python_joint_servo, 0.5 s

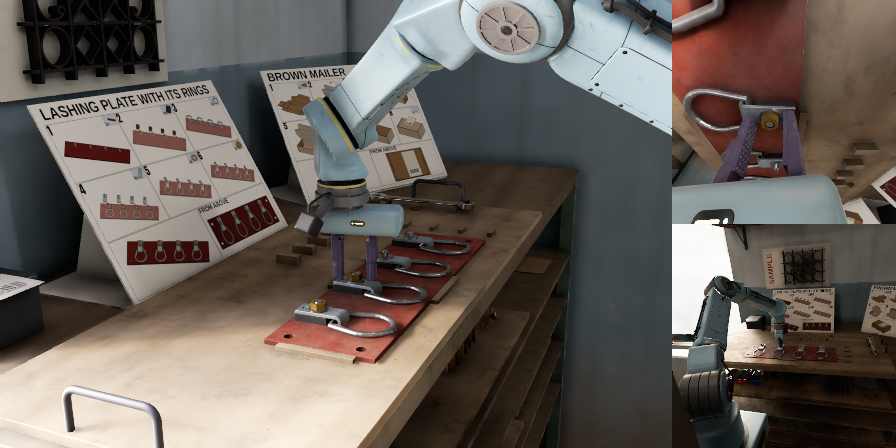R joints -22 57 -47 85 26 68 24, 649 -42 867, 0 -1 -100, 98 20 0, 32. Torso joints 493. Base. Camera 256 816 1187, 41 -87 -26, -91 -42 -2
arm.servo_j([-0.388, 0.989, -0.814, 1.481, 0.453, 1.195, 0.426])
arm.gripper.move(0.032)
torso.move(0.493)
base.move(0.000, 0.000, 0.000)

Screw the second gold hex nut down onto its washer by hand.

arm.servo_j([-0.266, 0.873, -0.528, 1.531, 0.240, 1.032, -0.443])
